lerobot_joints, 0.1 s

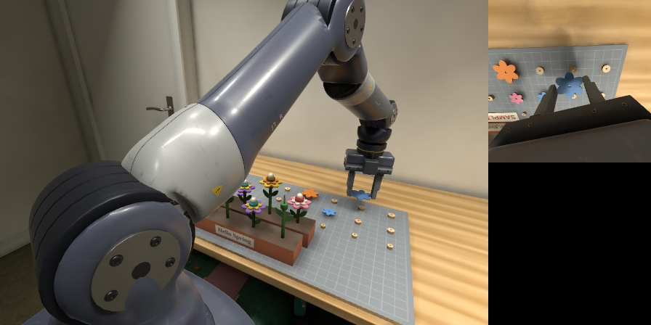R joints 17 64 50 0 66 -32, 644 -176 72, 0 0 -100, 26 -97 0, 52. Torso joints 542. Base. Camera -31 -192 421, 79 47 -39, 50 -86 -1
{"j1.pos": 16.8, "j2.pos": 64.3, "j3.pos": 50.2, "j4.pos": 0.1, "j5.pos": 65.5, "j6.pos": -31.7, "grip.pos": 47, "t1.pos": 542.5, "forward.pos": 0.0, "left.pos": 0.0, "turn_left.pos": 0.0}

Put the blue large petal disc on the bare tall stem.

{"j1.pos": 16.0, "j2.pos": 56.4, "j3.pos": 59.6, "j4.pos": 0.1, "j5.pos": 64.2, "j6.pos": -30.8, "grip.pos": 42, "t1.pos": 542.4, "forward.pos": 0.0, "left.pos": 0.0, "turn_left.pos": 0.0}
